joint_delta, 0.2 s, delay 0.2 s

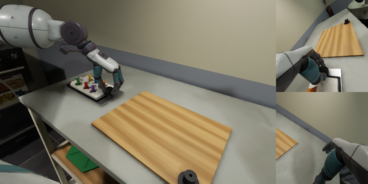R joints 10 66 83 126 80 -114 25, 383 -623 232, 1 0 -100, 94 -34 0, 119, tips 21 -14 152, 30 130 154, 6 130 155. L joints 138 42 -100 112 106 -48 -14, 668 -7 45, 1 -1 -100, -19 98 -1, 18, tips 22 -39 153, 33 -79 155, 8 -75 153. Torso joints 280. Camera 175 -281 362, 83 24 -51, 29 -96 3

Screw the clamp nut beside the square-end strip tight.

R502504504497503497501500t500500500i500500500m500500500 L478487529465576447347485t500475491i498515495m500510496 T495
